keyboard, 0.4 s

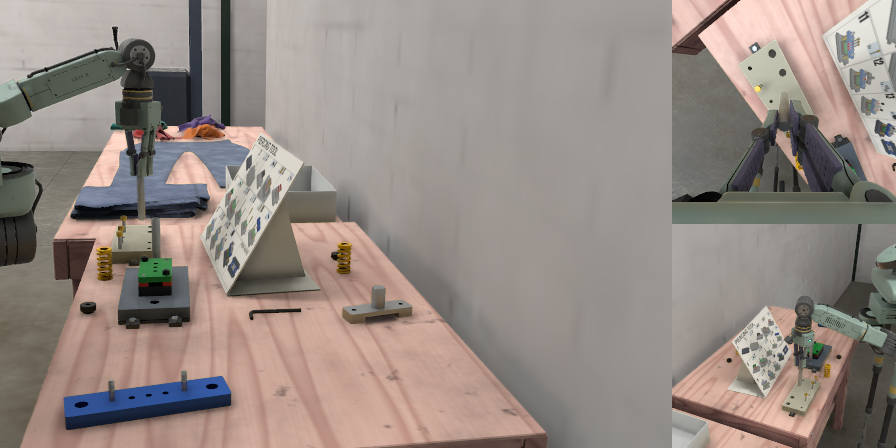R -424 312 1638, 0 100 1, 95 0 -31, 14. Base. Camera 497, 1 25 97, 100 -4 0

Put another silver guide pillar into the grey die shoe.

> d10 r21 s92 x4
